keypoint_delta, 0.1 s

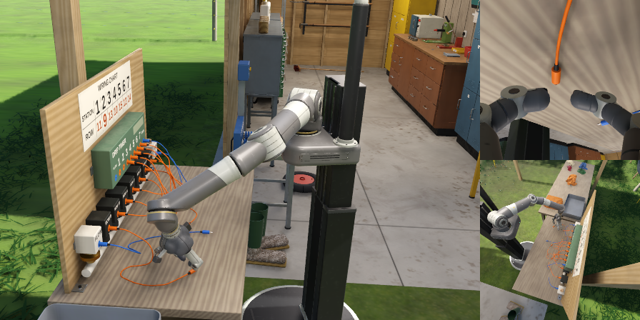R -156 951 1390, 24 90 37, -75 -8 66, 22, tips 0 -23 158, 30 123 159, 0 22 160, -30 125 157. Base. Camera 1005, 1 38 93, 100 -3 0

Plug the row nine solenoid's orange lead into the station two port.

R506525508497500503504501497t500500500i500502498m500500500r500500500 B500500500
